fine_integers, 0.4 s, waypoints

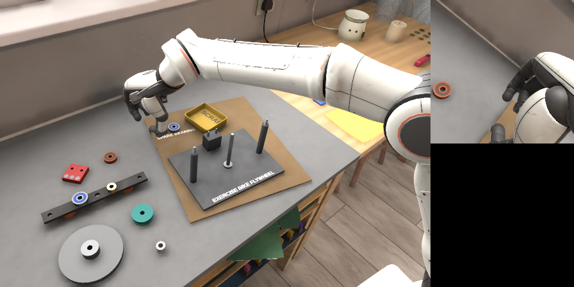R 746 288 61, 0 1 -100, 97 23 0, 28, tips 23 33 156, 23 103 163, 8 62 105, -14 57 93, -30 56 84. Base. Camera 125 488 641, 59 -40 -70, -50 -86 7
74560,28767,6069,-19477,-24550,-143,2791,2299,3299,15579,2265,10287,16309,841,6153,10536,-1412,5705,9329,-3007,5571,8433,0,0,0

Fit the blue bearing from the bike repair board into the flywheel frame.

75131,25162,6521,-19617,-24506,-70,318,2417,5254,15269,2644,7993,15080,919,6050,10028,-1408,5794,9005,-2940,5599,8039,-6,-1,-3
